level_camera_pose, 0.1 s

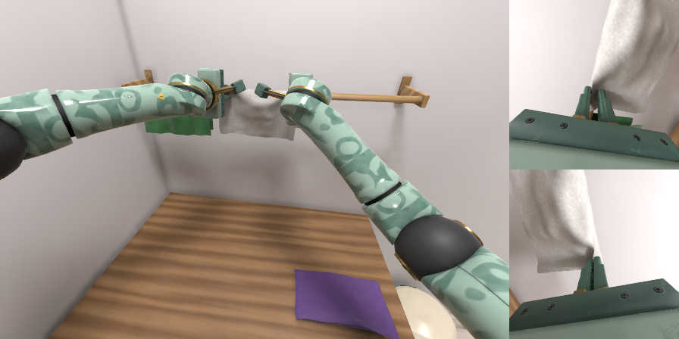R 107 136 595, 8 16 98, 2 -99 16, 2. L -79 132 636, 26 16 95, -2 99 -16, 14. Base. Head 6 32. Camera 667, 0 52 85, 100 0 0
R527534399508516598502401516002 L480533409526516595498599484014 B500500500 E500500

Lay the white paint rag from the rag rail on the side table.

R527534398508516598502401516004 L480533409526516595498599484012
